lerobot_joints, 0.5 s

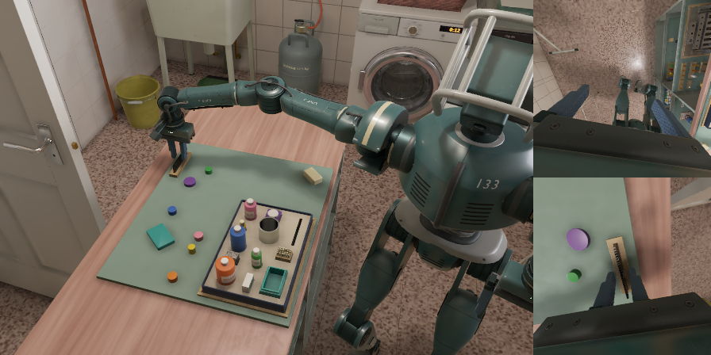R joints 74 94 -88 37 -78 82 -77, 197 -800 58, 0 0 -100, 34 -94 0, 24. L joints 126 52 -96 115 -61 101 -116, 363 206 278, 0 0 -100, 0 -100 0, 110. Torso joints 387. Base. Camera 962 113 1024, -59 -44 -68, -59 81 -1
{"right_j1.pos": 73.6, "right_j2.pos": 93.6, "right_j3.pos": -87.7, "right_j4.pos": 37.4, "right_j5.pos": -78.0, "right_j6.pos": 82.3, "right_j7.pos": -76.9, "right_grip.pos": 22, "left_j1.pos": 125.6, "left_j2.pos": 52.1, "left_j3.pos": -96.1, "left_j4.pos": 114.5, "left_j5.pos": -60.8, "left_j6.pos": 100.9, "left_j7.pos": -115.9, "left_grip.pos": 100, "t1.pos": 386.6, "forward.pos": 0.0, "left.pos": 0.0, "turn_left.pos": 0.0}

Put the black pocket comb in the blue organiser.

{"right_j1.pos": 71.9, "right_j2.pos": 92.9, "right_j3.pos": -90.1, "right_j4.pos": 36.6, "right_j5.pos": -74.6, "right_j6.pos": 80.0, "right_j7.pos": -77.5, "right_grip.pos": 0, "left_j1.pos": 125.6, "left_j2.pos": 52.0, "left_j3.pos": -96.1, "left_j4.pos": 114.5, "left_j5.pos": -60.8, "left_j6.pos": 100.9, "left_j7.pos": -115.9, "left_grip.pos": 100, "t1.pos": 386.6, "forward.pos": 0.0, "left.pos": 0.0, "turn_left.pos": 0.0}
